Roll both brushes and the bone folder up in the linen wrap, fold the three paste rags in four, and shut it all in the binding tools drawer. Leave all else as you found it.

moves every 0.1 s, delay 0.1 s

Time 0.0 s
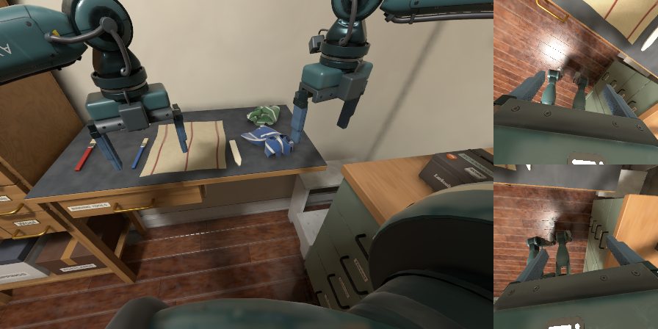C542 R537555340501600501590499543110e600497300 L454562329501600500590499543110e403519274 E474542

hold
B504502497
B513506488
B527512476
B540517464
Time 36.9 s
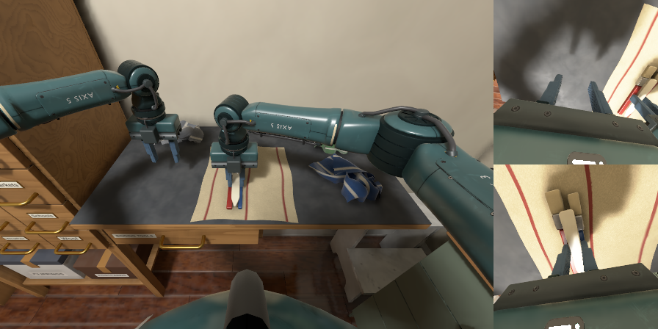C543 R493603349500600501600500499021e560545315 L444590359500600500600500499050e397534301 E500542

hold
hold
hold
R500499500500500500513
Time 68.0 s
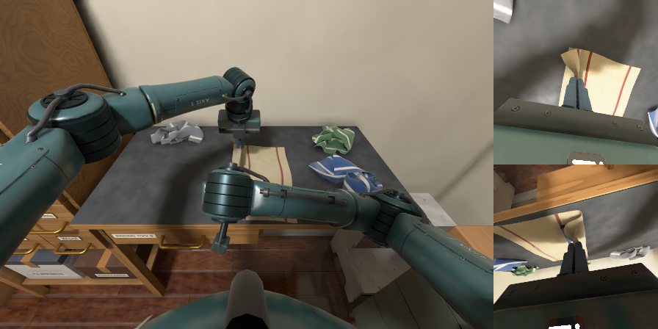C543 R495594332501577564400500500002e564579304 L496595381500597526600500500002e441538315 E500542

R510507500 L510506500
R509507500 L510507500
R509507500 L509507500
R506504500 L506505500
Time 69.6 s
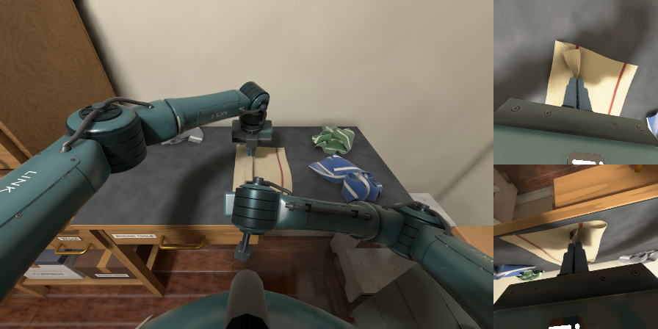C543 R503601332500577564400500500002e574582300 L503602381500597526600500500002e449542315 E500542

hold
hold
R502500500500500500520 L502500500500500500520
R504500500 L504500500
R505500500 L505500500
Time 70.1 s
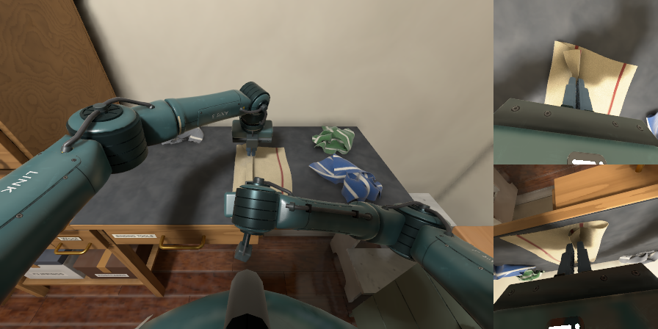C543 R504601332501577564400500501012e574582300 L504602381500597526600500500008e450542315 E500542

R505500500 L505500500
R505500500 L505500500
R505500500 L505500500
R505499500 L505499500
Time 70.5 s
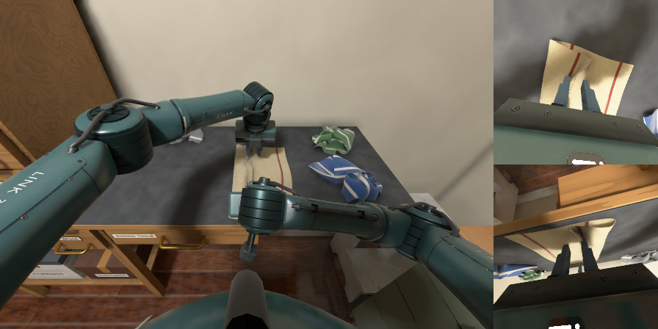C543 R506601332501577564400500501022e576582299 L506602381500597526600500500022e452543315 E500542

R505499501 L505499500
R505500501 L505499500
R504500500 L504499500
L503499500
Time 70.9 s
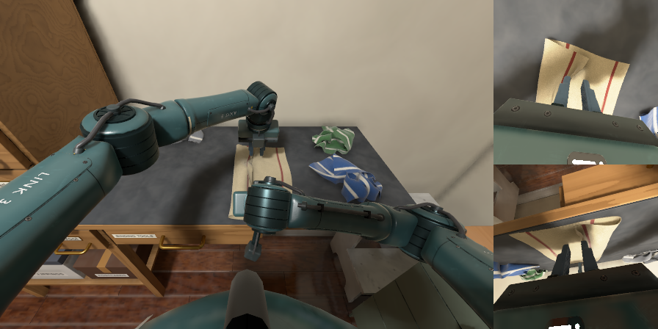C543 R508601332501577564400500501022e579582298 L508602381500597526600500500022e454543314 E500542

hold
hold
hold
hold
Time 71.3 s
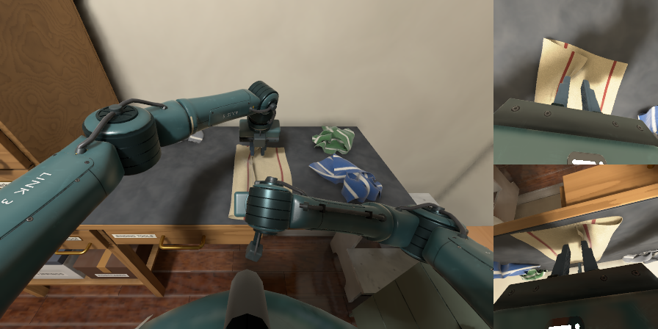C543 R508601332501577564400500501022e579582298 L509602381500597526600500500022e455543314 E500542

hold
hold
R500495500 L500495500
R500490500 L500489499
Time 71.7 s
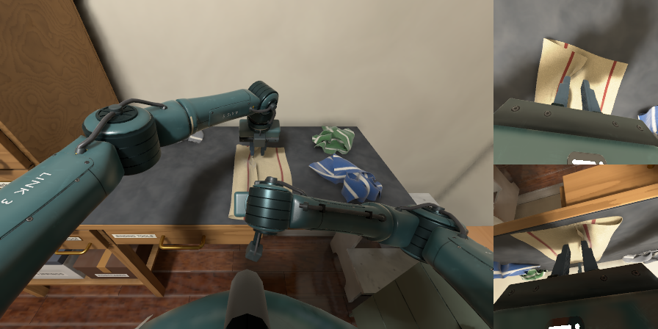C543 R508601332501577564400500501022e579582298 L509602381500597526600500500022e455542314 E500542

R499488500 L500486499
R498489500501500500500 L498486498
R495491503506500500500 L488487495499500500500
R492493505512500501500 L477488491497500500500
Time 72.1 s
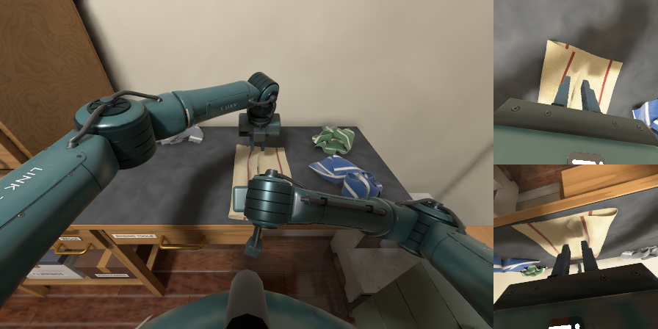C543 R508596332500576565400500500022e578580300 L508596380500597526600500500022e454540315 E500542

R489495505515500500500 L471488489496500500500
R489494505515500500500 L471488489497500500500
R490493505515500500500 L471488488497500500500
R490494505515500500500 L471488488497500500500
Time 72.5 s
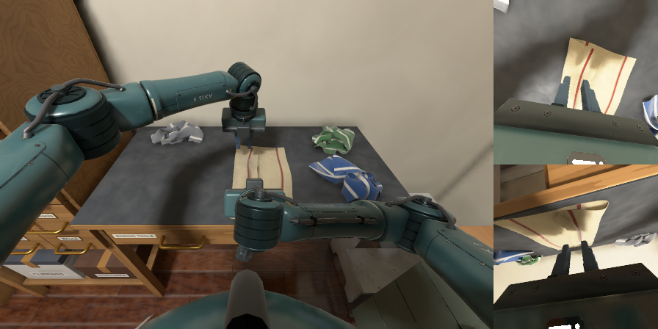C543 R504594334500561579400500500022e575580301 L496591376500598522600500500022e441536315 E500542

R490494504515500500500 L472488489496500500500
R490494504514500500500 L474489490
R494496503509500500500 L483493493498500500500
hold
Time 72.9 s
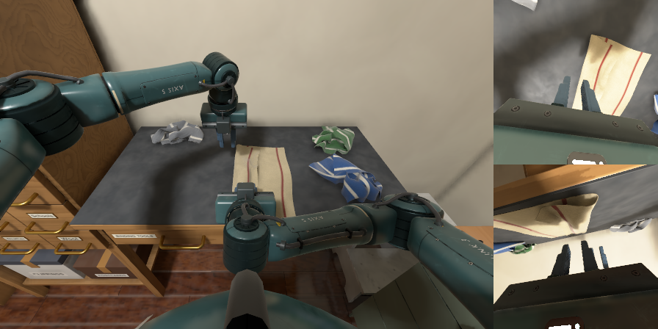C543 R500591336501543590400500501022e572579302 L485586372500598518600500500022e428533314 E500542

L500500500
hold
R500500500501500500540
R499502501506500500540
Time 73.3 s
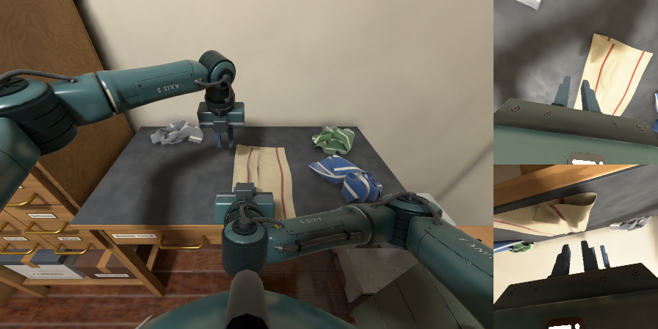C543 R499591336501542591400500501022e571579303 L485586371500598517600500500022e426533314 E500542

R497503501512500500540
R496504501515499500532
R496504502515499500500
R497504502515500500500
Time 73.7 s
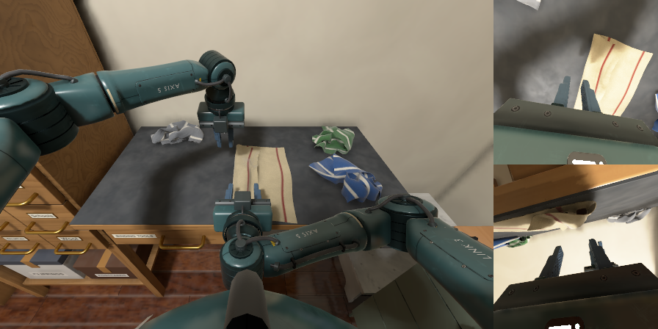C543 R498593337500527596400500500055e570579302 L485586371500598517600500500022e427533314 E500542

R497504501515500500500e496511494
R497503501515500500500e498517489
R497503501514500500500e499518488
R498502500509500500500
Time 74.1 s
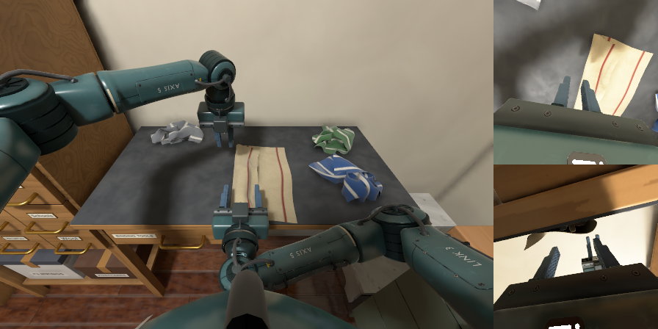C543 R497594338500505600400500500064e569583300 L485586371500598517600500500022e427533314 E500542

hold
R500500500
hold
hold
Re504513488
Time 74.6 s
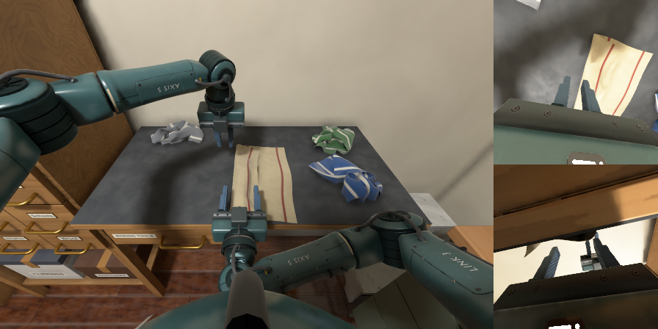C543 R497594338500500600400500500064e569586298 L485586371500598518600500500022e427533314 E500542

Re506526476
Re506531470
Re504530469
Re501528467
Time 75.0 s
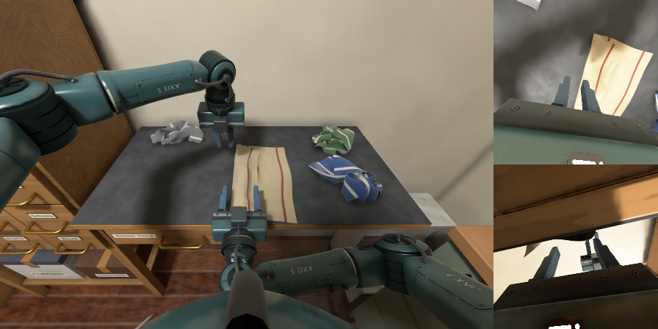C543 R497594338500500600400500500064e570594290 L485586371500598517600500500022e427533314 E500542

R500500500e499526465
Re496524463
Re493523462
R501501500e491521461
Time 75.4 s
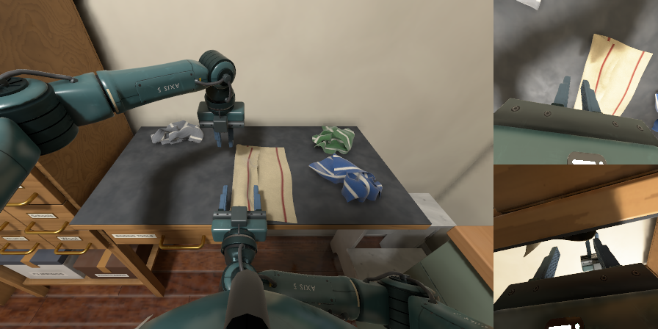C543 R496594338500500600400500500064e570605276 L485586371500598517600500500022e426533314 E500542

R501500500500500500500e488519461
Re485516460
R500500500e482513460
Re485509469
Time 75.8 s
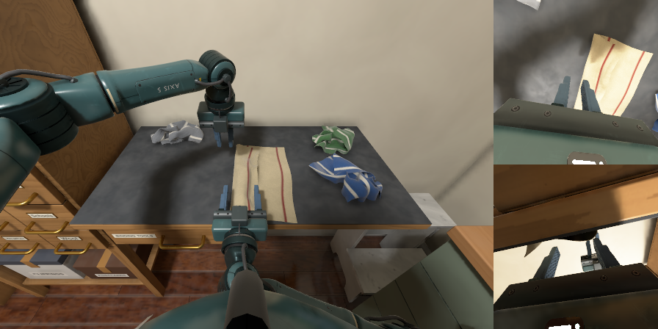C543 R497594338500500600400500500064e565613260 L485586371500598517600500500022e427533314 E500542

R501501500
hold
L500500500
hold
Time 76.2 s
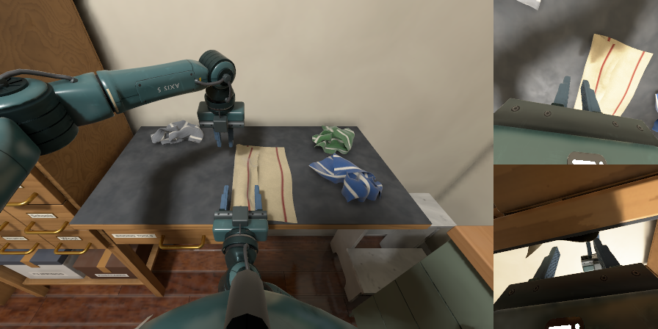C543 R497594338500500600400500500064e562616252 L485586371500598517600500500022e426533314 E500542

hold
R499505500
R499512500
R499516500
R499516499
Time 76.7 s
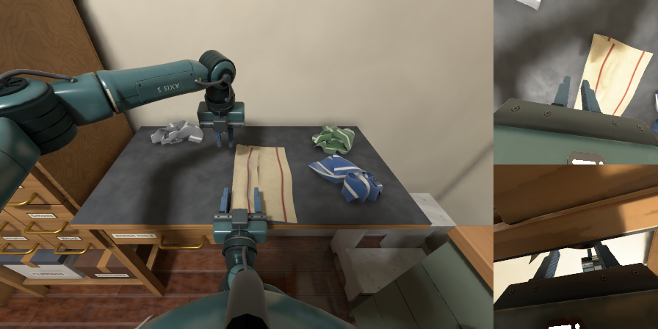C543 R497597338500500600400500500064e562616251 L485586371500598518600500500022e426533314 E500542

R499512499
R500509500
R500506500
R500506500
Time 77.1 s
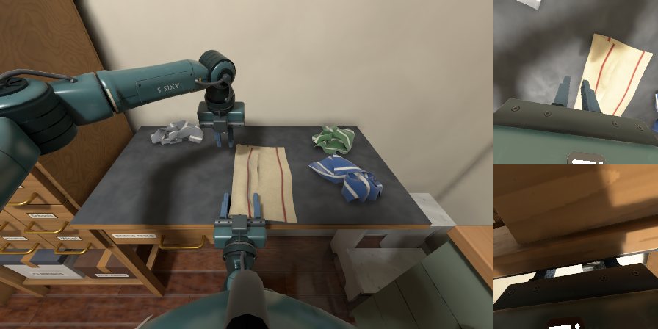C543 R497602338500500600400500500064e563616251 L485586371500598518600500500022e426533314 E500542

hold
hold
R500500500
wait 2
R500501500
R501503500
R501503500
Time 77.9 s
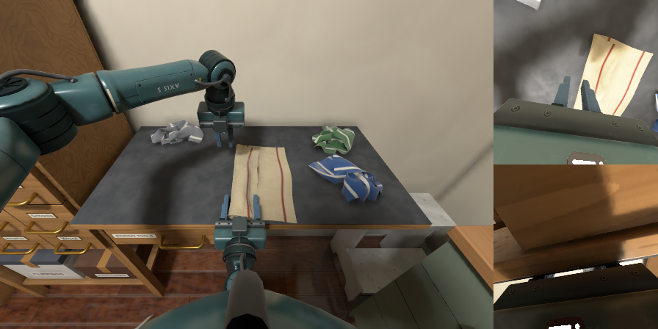C543 R496603338500500600400500500064e563616250 L485586371500598517600500500022e426533314 E500542

hold
hold
R501501500
R501499500
hold
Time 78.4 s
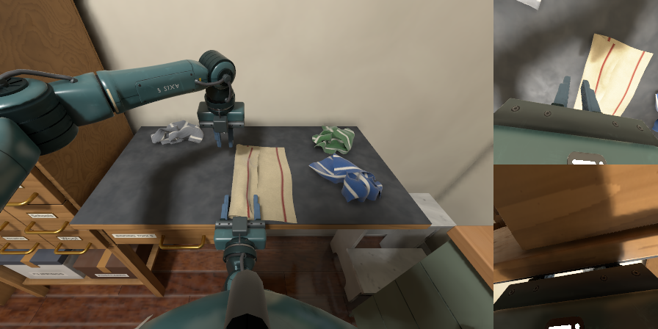C543 R497603338500500600400501500064e563616250 L485586371500598518600500500022e426533314 E500542

R500499500
hold
hold
R500500500500501500490
R500500500500501500490
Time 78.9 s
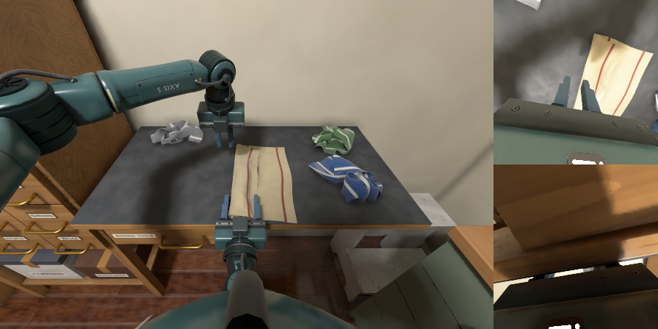C543 R497603338500500600400500500064e563616250 L485586371500598517600500500022e426533314 E500542

R500500500500500500490
R500499500500499500490
R500499500500500500490
R500500500500500500490
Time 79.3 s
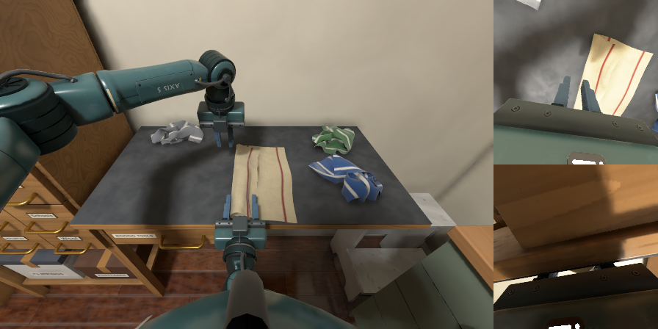C543 R497603338500500600400500500054e563616250 L485586371500598518600500500022e426533314 E500542

hold
R500500500500500500490
R500500500500500500490
R500500500500500500490
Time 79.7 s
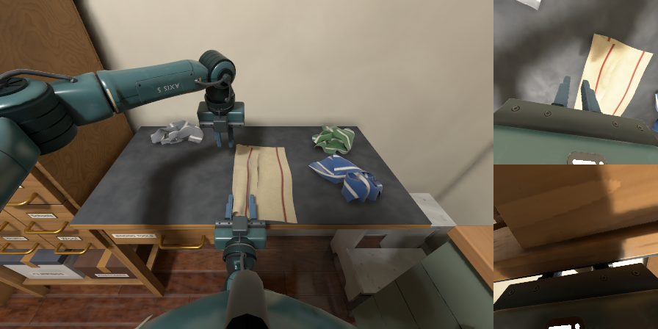C543 R497603338500500600400500500039e563616250 L485586371500598517600500500022e426533314 E500542

R500501500500500500490
R500501500500500500490
R500501500500500500490
R500501500500500500490
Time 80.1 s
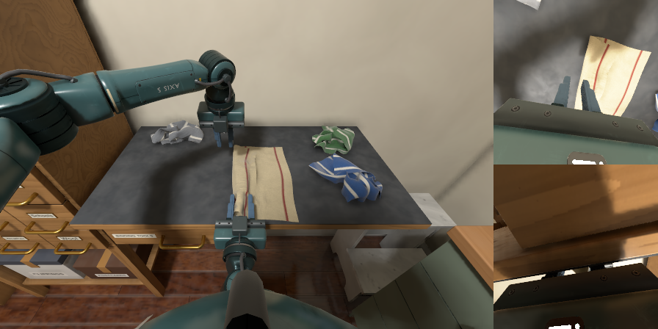C543 R497603338500500600400500500035e563616250 L485586371500598518600500500022e426533314 E500542

hold
hold
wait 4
R501498500499500508500
R502496500499500515500e503499502
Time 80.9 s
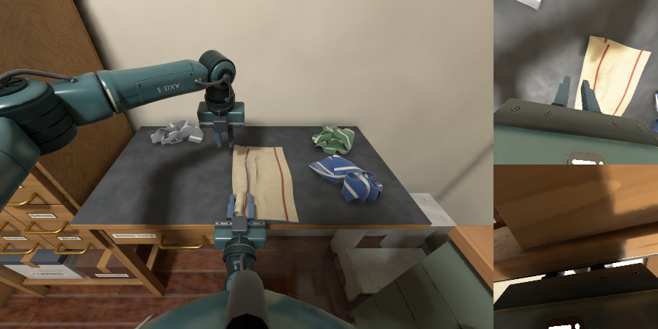C543 R497603338500499600400500500035e563616250 L485586371500598518600500500022e426533314 E500542

R503494500500500518500e503499503
R503494501500500518500
R503494500500500518500
R502493500500500518500
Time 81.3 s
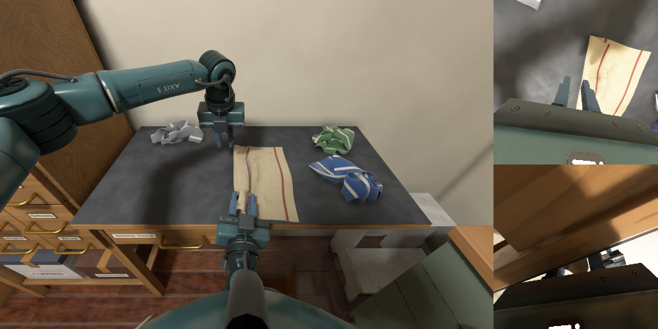C543 R498601338500500600403474500035e564616250 L485586371500598517600500500022e426533314 E500542

R503494500501501518500e502499502
R503495500501501518500e503499503
R503497500500500518500
R502497500500500518500
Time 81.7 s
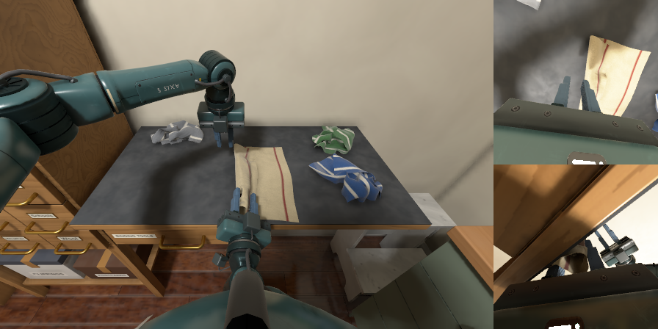C543 R499599338501500600413450500035e564616250 L485586371500598517600500500022e426533314 E500542

R502497500500500518500
R502497500500500518500e502500501
R503497500500500518500
R503497501501500518500
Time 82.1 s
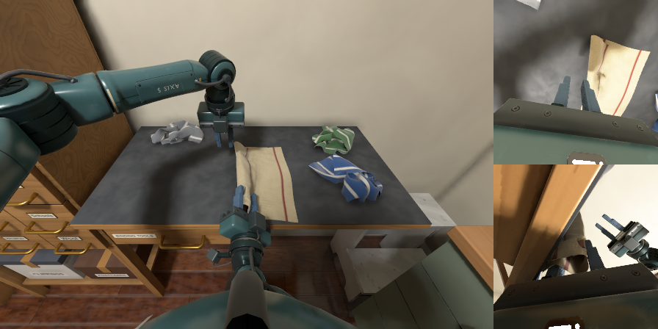C543 R500598338500501600429429500035e564616249 L485586371500598517600500500022e426533314 E500542

R503498500501501518500
R503498500500501518500e503499502
R502499500500500518500
R502499500501500518500
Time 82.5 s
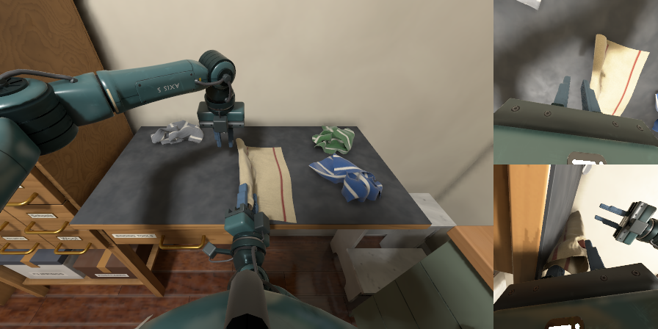C543 R501597338500500600450413501035e564616249 L485586371500598518600500500022e426533314 E500542

R503500500501500518500
R503499500500500518500e504499501
R503500500500500518500
R503500500500500518500
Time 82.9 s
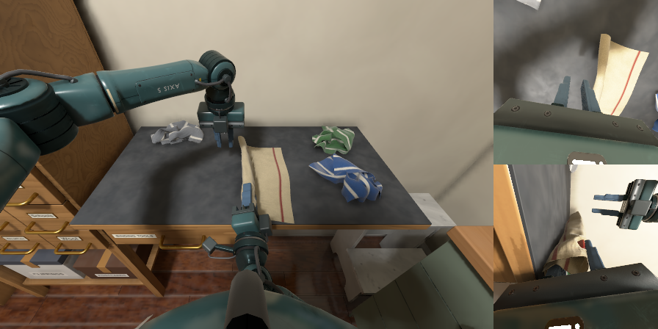C543 R502597338500500600474403500035e565616248 L485586371500598517600500500022e426533314 E500542

R502501500500500518500e501501497
R502501500500501518500e503500502
R503500500501501518500
R503499500501500518500
